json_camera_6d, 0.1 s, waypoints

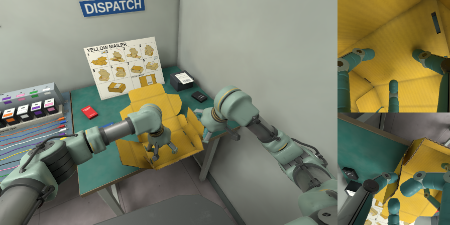R 147 60 657, -10 36 93, -97 18 -18, 10, tips 0 -1 147, 17 10 108, -16 10 108. L -16 149 714, 19 56 81, -89 45 -9, 71, tips 0 43 146, 38 -22 147, -38 -22 147. Base. Head -18 44. Camera 1431, 0 -72 -69
{"right": {"position": [0.147, 0.060, 0.657], "rotation": [0.235, 0.914, -0.332, -0.967, 0.184, -0.179], "gripper": 0.010, "thumb": [0.000, -0.001, 0.147], "index": [0.017, 0.010, 0.108], "middle": [-0.016, 0.010, 0.108]}, "left": {"position": [-0.016, 0.149, 0.714], "rotation": [0.414, 0.700, -0.581, -0.889, 0.448, -0.094], "gripper": 0.071, "thumb": [0.000, 0.043, 0.146], "index": [0.038, -0.022, 0.147], "middle": [-0.038, -0.022, 0.147]}, "base": [0.000, 0.000, 0.000], "head": [-0.310, 0.764]}

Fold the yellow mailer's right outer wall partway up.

{"right": {"position": [0.110, 0.072, 0.644], "rotation": [0.232, 0.912, -0.338, -0.967, 0.178, -0.184], "gripper": 0.011, "thumb": [0.000, 0.000, 0.146], "index": [0.017, 0.010, 0.108], "middle": [-0.016, 0.009, 0.109]}, "left": {"position": [-0.016, 0.156, 0.720], "rotation": [0.416, 0.699, -0.582, -0.886, 0.457, -0.084], "gripper": 0.077, "thumb": [0.000, 0.051, 0.149], "index": [0.039, -0.022, 0.147], "middle": [-0.038, -0.022, 0.147]}, "base": [0.000, 0.000, 0.000], "head": [-0.310, 0.764]}
